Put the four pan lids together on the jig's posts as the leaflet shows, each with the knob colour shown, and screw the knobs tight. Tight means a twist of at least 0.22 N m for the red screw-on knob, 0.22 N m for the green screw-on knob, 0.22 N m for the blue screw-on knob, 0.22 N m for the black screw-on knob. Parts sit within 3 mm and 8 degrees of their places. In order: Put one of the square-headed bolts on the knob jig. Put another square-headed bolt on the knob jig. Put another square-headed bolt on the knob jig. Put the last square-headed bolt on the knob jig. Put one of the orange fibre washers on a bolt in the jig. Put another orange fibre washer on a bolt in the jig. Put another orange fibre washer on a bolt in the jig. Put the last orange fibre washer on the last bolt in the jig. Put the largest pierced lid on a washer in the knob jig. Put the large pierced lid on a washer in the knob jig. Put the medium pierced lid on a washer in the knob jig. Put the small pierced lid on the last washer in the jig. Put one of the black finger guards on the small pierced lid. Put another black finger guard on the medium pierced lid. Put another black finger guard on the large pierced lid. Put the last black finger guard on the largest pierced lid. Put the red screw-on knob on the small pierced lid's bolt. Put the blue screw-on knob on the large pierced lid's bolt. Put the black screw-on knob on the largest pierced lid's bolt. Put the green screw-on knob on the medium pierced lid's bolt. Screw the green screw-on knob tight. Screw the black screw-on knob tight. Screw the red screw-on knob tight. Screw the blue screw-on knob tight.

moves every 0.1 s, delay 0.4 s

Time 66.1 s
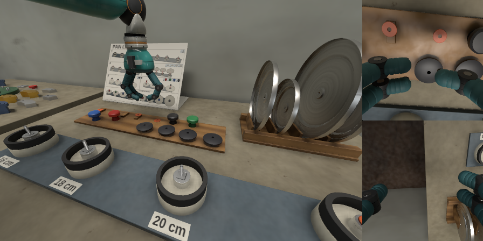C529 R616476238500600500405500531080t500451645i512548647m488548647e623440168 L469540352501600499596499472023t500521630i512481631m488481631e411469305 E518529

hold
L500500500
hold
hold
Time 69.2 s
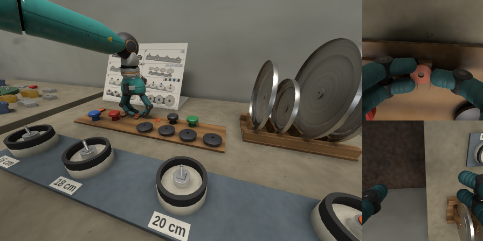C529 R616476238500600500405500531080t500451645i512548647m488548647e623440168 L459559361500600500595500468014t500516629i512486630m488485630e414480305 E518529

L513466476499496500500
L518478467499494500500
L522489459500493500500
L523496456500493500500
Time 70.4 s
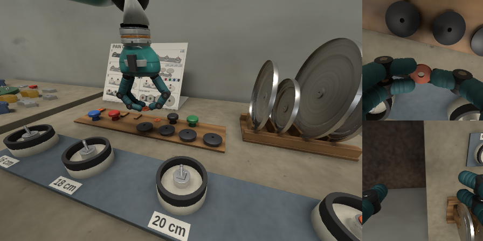C529 R616476238500600500405500531080t500451645i512548647m488548647e623440168 L479537324500600500599500488013t500516629i512486630m488485630e407467304 E518529

L524501457499493500500
L523503459499493500500
L521506462499494500500
L515507472500495499500
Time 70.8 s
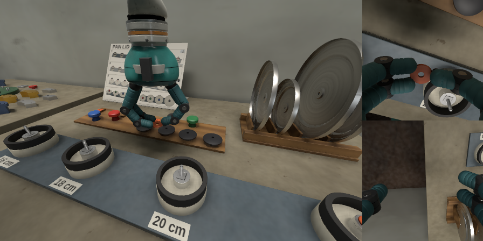C529 R616476238500600500405500531080t500451645i512548647m488548647e623440168 L489537304500600501600500499013t500516629i512486630m488485630e414467306 E518529

L509506482
L504504492499499500500
hold
L500500500
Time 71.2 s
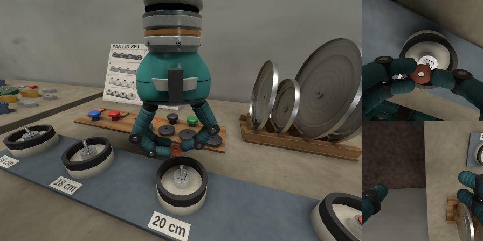C529 R616476238500600500405500531080t500451645i512548647m488548647e623440168 L499539286500600500600500508013t500516629i512486630m488485630e426471309 E518529

hold
hold
L500502502
L500504503
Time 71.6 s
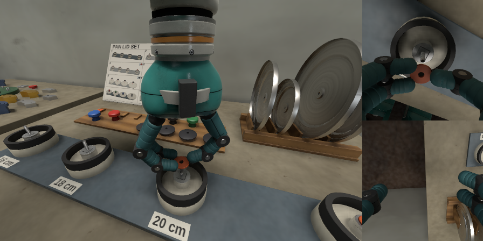C529 R616476238500600500405500531080t500451645i512548647m488548647e623440168 L500540283500600500599500510013t500516629i512486630m488485630e430473309 E518529

L500505504
L500505504
L500504504501500500500
L500504503
L500505501
L500506500
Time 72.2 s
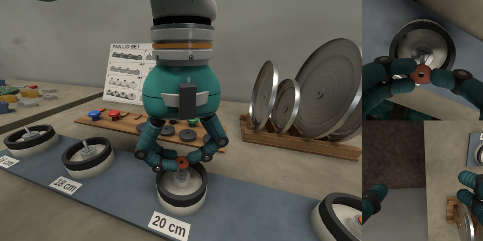C529 R616476238500600500405500531080t500451645i512548647m488548647e623440168 L500542284500600500599500510013t500516629i512486630m488485630e430474309 E518529

L500506500
L500506500
L500506500
L500505500
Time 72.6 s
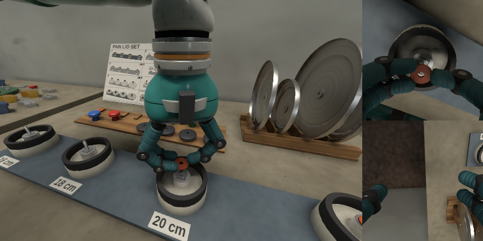C529 R616476238500600500405500531080t500451645i512548647m488548647e623440168 L500544285500600500599500510013t500516629i512486630m488485630e430475309 E518529

L500505500
L500506500
L500506500
L500505500
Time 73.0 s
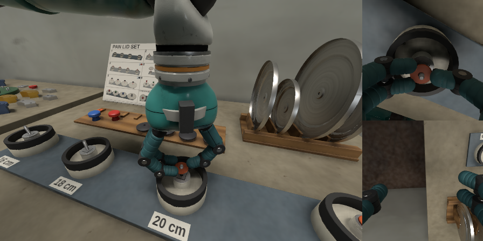C529 R616476238500600500405500531080t500451645i512548647m488548647e623440168 L500546285500600500599500510013t500516629i512486630m488485630e430477309 E518529

L500505500
L500504500
hold
L500500500
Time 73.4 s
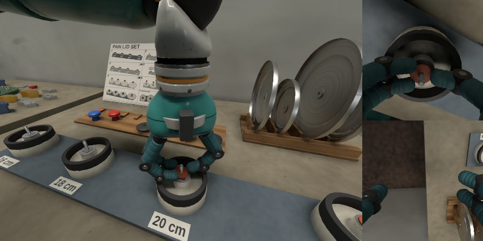C529 R616476238500600500405500531080t500451645i512548647m488548647e623440168 L500549285500600500599500510013t500516629i512486630m488485630e430478309 E518529

hold
hold
hold
hold
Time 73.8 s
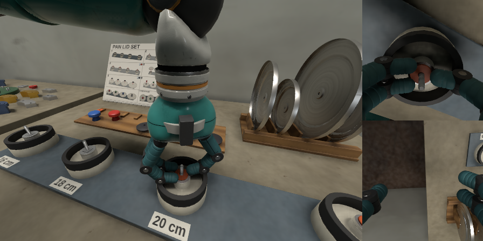C529 R616476238500600500405500531080t500451645i512548647m488548647e623440168 L500550285500600500599500510013t500516629i512486630m488485630e430479309 E518529

hold
Lt500498499
Lt500499500i500501500m500501500
Lt500501500i500499500m500499500
Lt500503500i500497500m500497500
Lt500504500i500496500m500496500
Li500496500m500496500
hold
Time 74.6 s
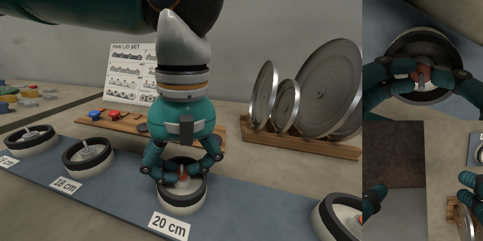C529 R616476238500600500405500531080t500451645i512548647m488548647e623440168 L500550285500600500599500510013t500516629i512486630m488485630e430479309 E518529

Lt500502500
Lt500501500
hold
L500498500
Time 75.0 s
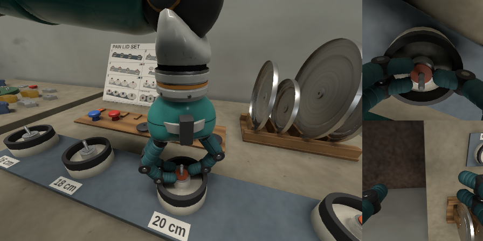C529 R616476238500600500405500531080t500451645i512548647m488548647e623440168 L500550285500600500599500510020t500519629i512483630m488482630e430479309 E518529

L500492500
L500483500i500499500
L499475502500501500500
L498474507500503500500
L495482517500508500500
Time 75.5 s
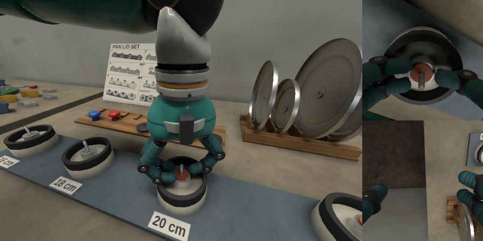C529 R616476238500600500405500531080t500451645i512548647m488548647e623440168 L500549285500600500599500510023t500521629i512482630m488481630e430479309 E518529

L491491526499513501500
L489498533499516501500
L488500537500517500500
L487500537500518500500
